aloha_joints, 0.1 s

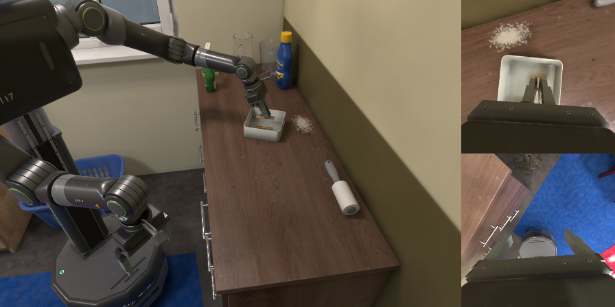R joints 43 -11 65 -5 -106 16, 590 -54 118, 0 0 -100, 0 -100 0, 110. L joints 5 57 72 53 -60 8, 478 651 89, 39 15 -91, 36 -93 0, 13. Torso joints 806. Camera 1019 -239 785, -48 58 -66, 79 61 -4
[0.087, 0.988, 1.254, 0.925, -1.049, 0.145, 0.11, 0.747, -0.199, 1.127, -0.084, -1.849, 0.275, 1.00, 0.806]

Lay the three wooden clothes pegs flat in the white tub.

[0.058, 1.043, 1.159, 1.049, -0.985, 0.021, 0.00, 0.747, -0.198, 1.126, -0.083, -1.848, 0.275, 1.00, 0.806]
